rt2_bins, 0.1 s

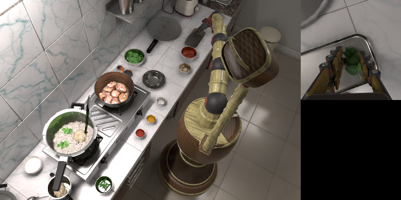R 419 -841 35, 41 -16 -90, -35 -94 0, 34. Base. Camera 63 855 1618, 21 -48 -85, -88 -47 4

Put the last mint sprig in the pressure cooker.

0 129 132 142 128 128 128 191 128 128 128
